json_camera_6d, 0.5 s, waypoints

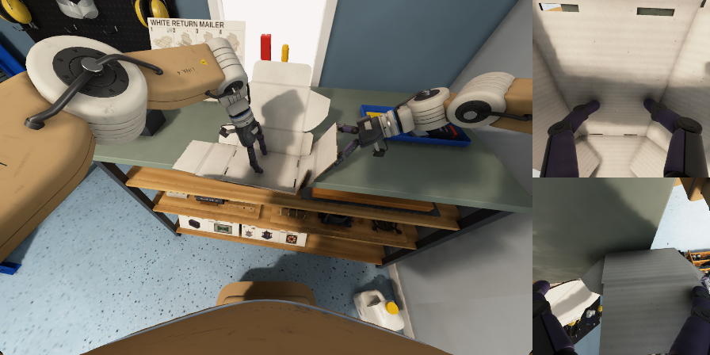R 165 -86 516, -77 24 59, -30 69 -66, 126, tips 0 -100 127, 0 103 128. L -13 -55 571, 31 63 71, 15 -77 62, 64, tips 0 41 145, 0 -40 146. Base. Head 0 52. Camera 433, 0 -62 -79
{"right": {"position": [0.165, -0.086, 0.516], "rotation": [0.568, 0.685, 0.455, -0.297, 0.687, -0.663], "gripper": 0.126, "thumb": [0.000, -0.100, 0.127], "index": [0.000, 0.103, 0.128]}, "left": {"position": [-0.013, -0.055, 0.571], "rotation": [-0.939, 0.083, 0.335, 0.153, -0.769, 0.621], "gripper": 0.064, "thumb": [0.000, 0.041, 0.145], "index": [0.000, -0.040, 0.146]}, "base": [0.000, 0.000, 0.000], "head": [0.000, 0.901]}

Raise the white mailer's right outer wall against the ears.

{"right": {"position": [0.120, -0.066, 0.559], "rotation": [0.605, 0.635, 0.480, -0.143, 0.680, -0.719], "gripper": 0.126, "thumb": [0.000, -0.098, 0.130], "index": [0.000, 0.098, 0.131]}, "left": {"position": [-0.013, -0.047, 0.582], "rotation": [-0.941, 0.078, 0.331, 0.151, -0.776, 0.612], "gripper": 0.067, "thumb": [0.000, 0.040, 0.146], "index": [0.000, -0.044, 0.149]}, "base": [0.000, 0.000, 0.000], "head": [0.000, 0.901]}
